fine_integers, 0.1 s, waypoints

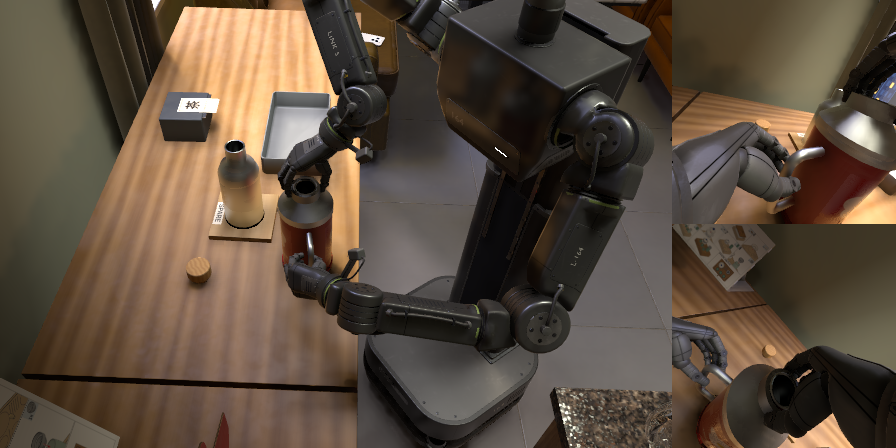R 429 -124 216, 0 -1 -100, 90 -43 0, 48, tips 12 14 104, 18 74 105, 3 74 105, -11 67 102, -23 68 92. L 478 -53 112, -50 -71 -50, -82 58 -1, 14, tips 13 -25 105, 18 -52 105, 3 -51 105, -11 -52 102, -23 -54 91. Base. Camera 824 533 964, -39 -55 -74, -83 56 2
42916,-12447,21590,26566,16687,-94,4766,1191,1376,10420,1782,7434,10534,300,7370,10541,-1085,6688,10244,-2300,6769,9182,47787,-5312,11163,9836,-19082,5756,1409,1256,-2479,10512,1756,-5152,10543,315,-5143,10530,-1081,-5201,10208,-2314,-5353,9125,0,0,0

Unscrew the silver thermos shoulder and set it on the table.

42796,-12600,21322,17777,25935,-61,3144,1293,5289,8832,1679,4650,10070,331,5648,10250,-976,5934,10140,-2297,6839,9185,47864,-5380,11141,9838,-19083,5740,1020,1257,-2982,10410,1755,-5119,10502,317,-5162,10538,-1079,-5208,10206,-2389,-5275,9124,-6,-8,0
